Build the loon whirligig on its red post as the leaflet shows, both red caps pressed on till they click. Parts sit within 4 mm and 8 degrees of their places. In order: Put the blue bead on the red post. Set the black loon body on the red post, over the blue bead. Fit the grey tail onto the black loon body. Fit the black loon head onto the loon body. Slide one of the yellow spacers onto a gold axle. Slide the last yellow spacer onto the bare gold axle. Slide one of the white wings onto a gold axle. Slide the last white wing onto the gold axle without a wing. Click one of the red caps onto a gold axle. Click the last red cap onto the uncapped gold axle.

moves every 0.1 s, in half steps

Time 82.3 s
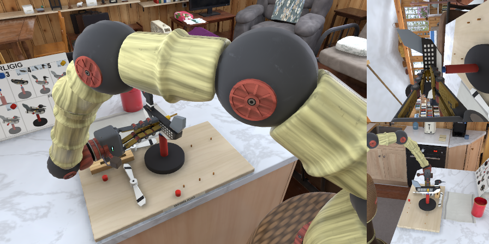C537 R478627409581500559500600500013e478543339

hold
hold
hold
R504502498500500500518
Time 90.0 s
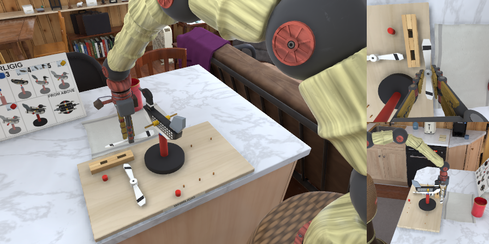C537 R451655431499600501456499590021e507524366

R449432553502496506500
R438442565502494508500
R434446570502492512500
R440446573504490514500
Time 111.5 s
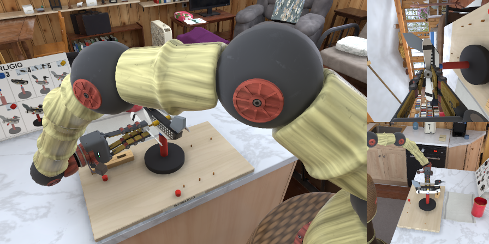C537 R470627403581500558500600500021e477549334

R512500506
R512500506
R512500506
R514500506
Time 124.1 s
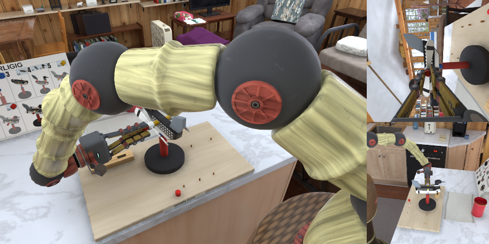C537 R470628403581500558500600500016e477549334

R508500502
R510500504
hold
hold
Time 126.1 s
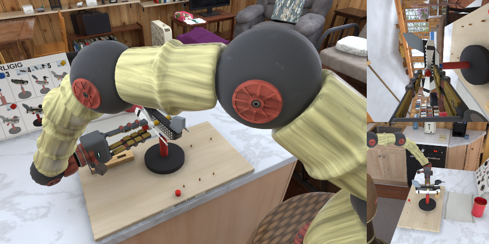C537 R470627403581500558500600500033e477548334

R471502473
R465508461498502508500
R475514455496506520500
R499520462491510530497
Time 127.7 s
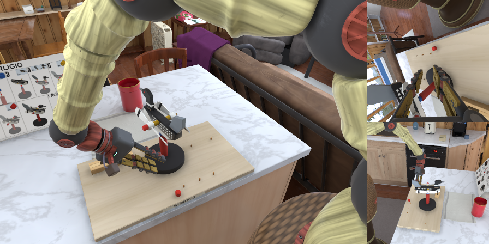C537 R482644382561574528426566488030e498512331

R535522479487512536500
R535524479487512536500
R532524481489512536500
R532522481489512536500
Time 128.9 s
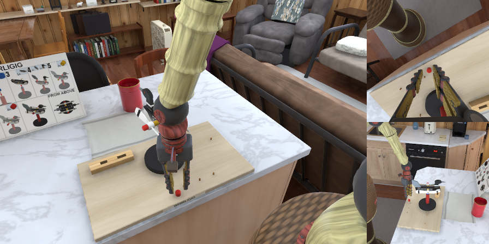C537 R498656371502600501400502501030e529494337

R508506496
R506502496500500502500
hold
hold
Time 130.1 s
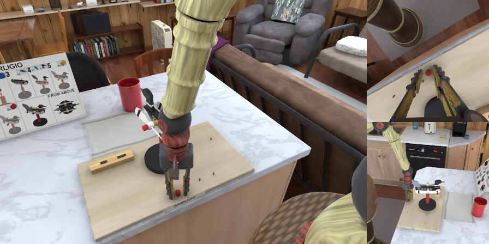C537 R498666374500600500400500502030e525502343

hold
hold
R502502500500500502470
hold
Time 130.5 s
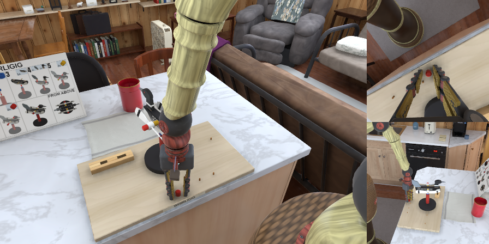C537 R498667374500600500400500502030e525502343

hold
hold
hold
hold
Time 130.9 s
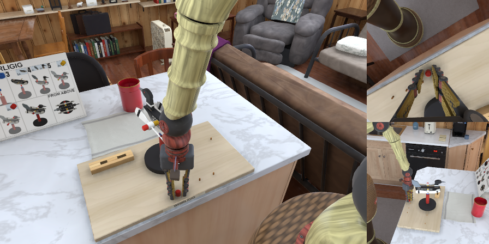C537 R498667374499600500400499502021e525502343

hold
hold
hold
hold
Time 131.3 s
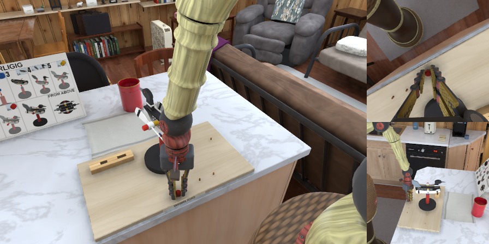C537 R498667374499600500400499502016e525502343

hold
hold
R500476496
R502452494500500504500
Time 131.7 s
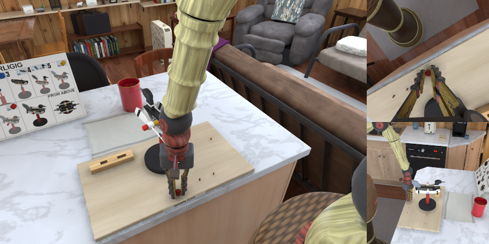C537 R497664374499600501400499502016e526501342

R516440488496496514500
R536450483491492524500
R548464483489490530500
R552474485489488532500
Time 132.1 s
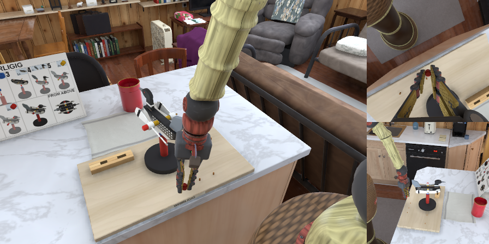C537 R505654370483598495402482497016e540493336

R552480493489488534500
R554478503489488536500
R557472525489488534500
R559468551489488532500
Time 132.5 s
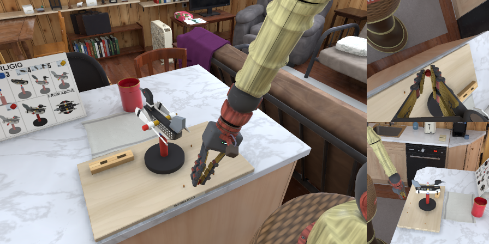C537 R516648373459590486410458492016e557496332

R556466575491490526500
R550468587491492522500
R538466593493490522500
R526468595491490526500
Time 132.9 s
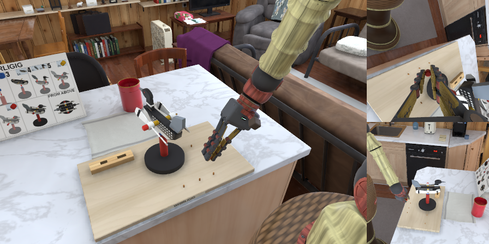C537 R524640391445580477420442489016e566501344

R510472584491490530500
R494478572489490534500
R481484558489488536500
R473488551489488536500
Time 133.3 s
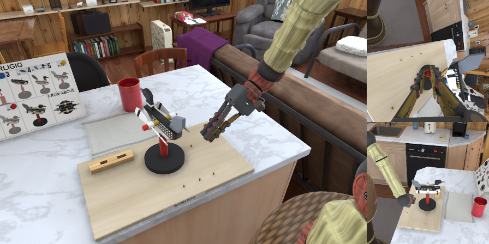C537 R523636406430563466437423489016e571511360

R469488545491490534500
R469488545491490534500
R469488543489490536500
R469488545489490536500
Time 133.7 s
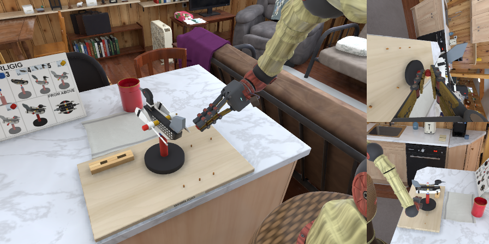C537 R518633417420541457458410491016e572526374

R471488545489490536500
R471488545489488536500
R469490543489488536500
R467490541489490534500
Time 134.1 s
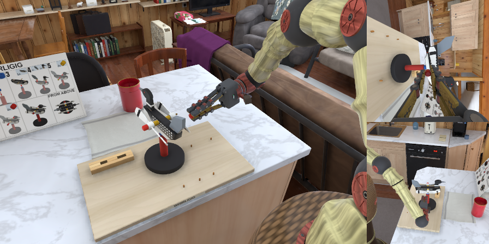C537 R512630427417517447483402495016e571544386

R465490533489492532500
R465490523489494528500
R468494507494496518500
R472498493498498508500
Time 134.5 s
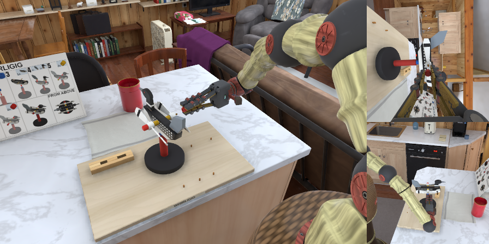C537 R506628432418501443499400500016e567559392

R478500487500500504500
R486500490
R492502494
Re494514498
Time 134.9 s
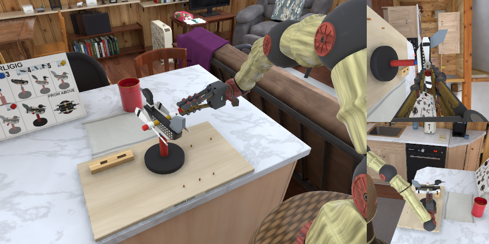C537 R504628431418499443501400500016e565559392

hold
hold
hold
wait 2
R498502496
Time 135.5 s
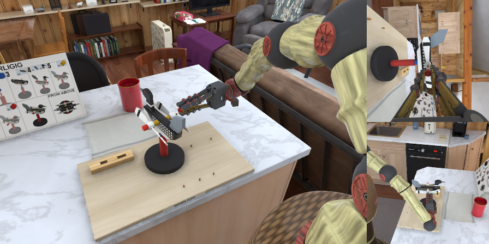C537 R504628431418500443501400500016e565559391

R496502494
hold
R498500494
hold
hold
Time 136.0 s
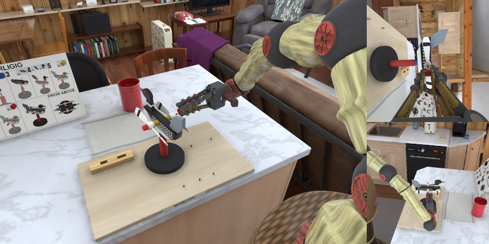C537 R504628430418500443501400500016e565559391

R498500496
R498500492
R498500486
R498500484500498500500
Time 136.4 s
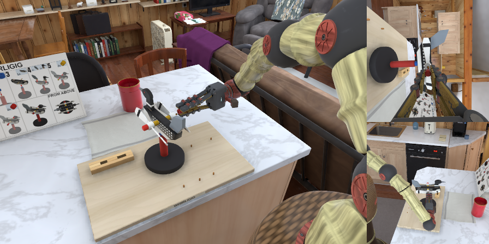C537 R503628429418499443501400500016e565558391

R496500486
R496500486
R496500486
R494500486
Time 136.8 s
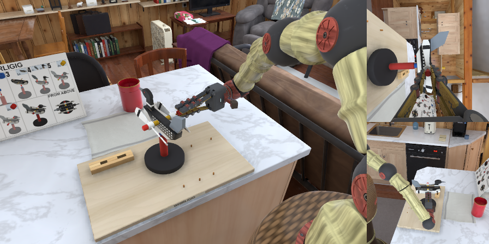C537 R503628427418499442501400500016e564557390

R494500486500498500500
R492500488
R492500490
R492500492
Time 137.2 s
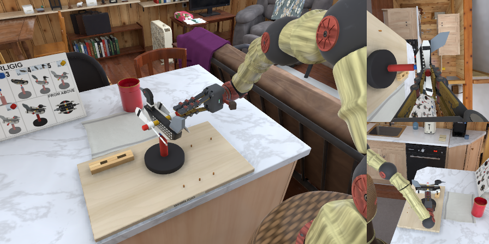C537 R501628425419499442501400500016e563556390

R494500494
R494502494
R494502492
R494502492
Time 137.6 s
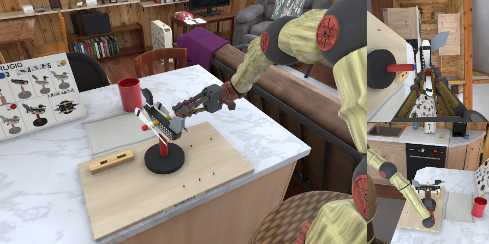C537 R500628425419499442501400500016e563556389

R494500492
hold
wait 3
R494502492
R500500496
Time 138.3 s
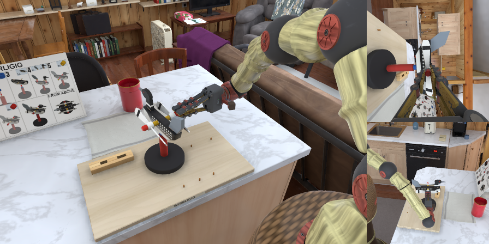C537 R500627425419500442501400500016e563555389

hold
R498500496
hold
R500500496
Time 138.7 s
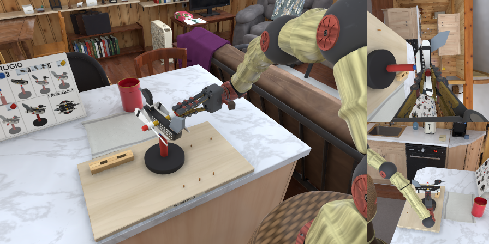C537 R500627425419500442500400500016e563556389

hold
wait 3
R500500498500500500517
hold
hold
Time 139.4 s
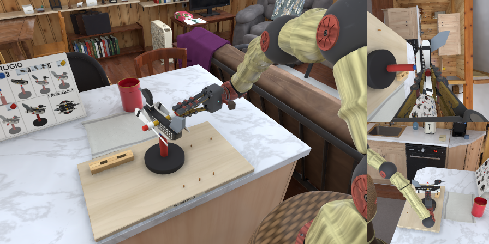C537 R500627425419500442500400500017e563555389

hold
hold
hold
hold
hold
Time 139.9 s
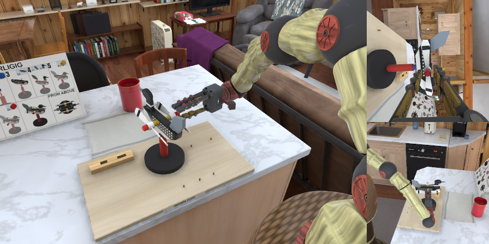C537 R500627425419500442500400500033e563556389

R510502502
R530502517
R545496525504500494500
R545486523512502482500
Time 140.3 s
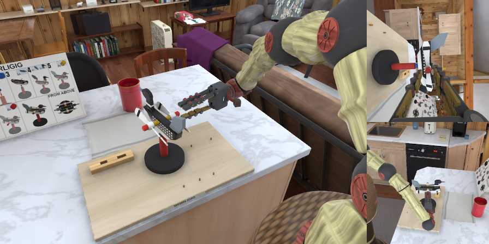C537 R507627429419503442498400499033e566557391

R534476511521500472500
R520472498525500469500
R510474488525500467500
R502474486525500467500
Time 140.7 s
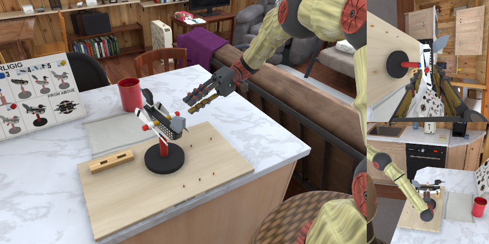C537 R511622429422530445476405483033e568539385

R498474482525498467500
R497476478523498467500
R493476472523498469500
R489476468523500469500
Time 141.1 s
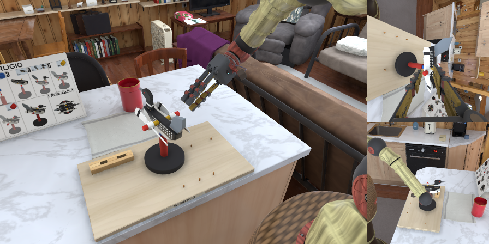C537 R510617424432555452455417468033e565520374

R487476468525500467500
R485474468525498467500
R487474468523498467500
R487476468523500467500
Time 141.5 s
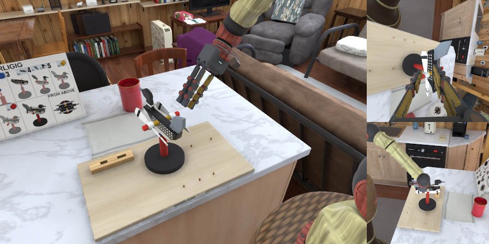C537 R507611418448577463437436455033e560504359

R487476468523500469500
R487474468523500469500
R487474468523500467500
R487474468523500467500
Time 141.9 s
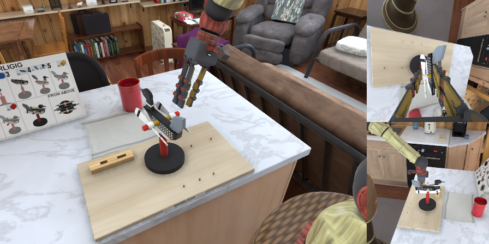C537 R504606412468592477425461447033e556492343

R487476466523498469500
R487478464523498469500e484474436
R483484462523500471500
R479490455519500472500
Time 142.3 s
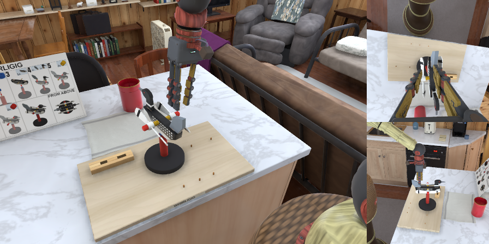C537 R500602404489599493419487442033e553486329

R479496457515500478500
R483506466510500486500
R489508476506500492500
R494506484502500496500
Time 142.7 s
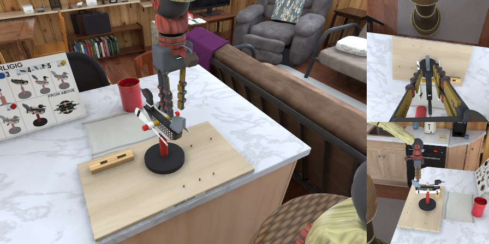C537 R496603398499600500419500442033e550484322

R498504490500500498500
hold
hold
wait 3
R506502500
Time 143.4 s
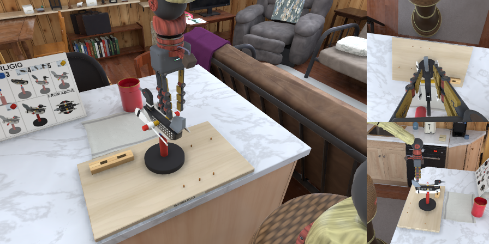C537 R496603397500600500419500442033e550484322

hold
R506500500
R504500500
hold
R504504500
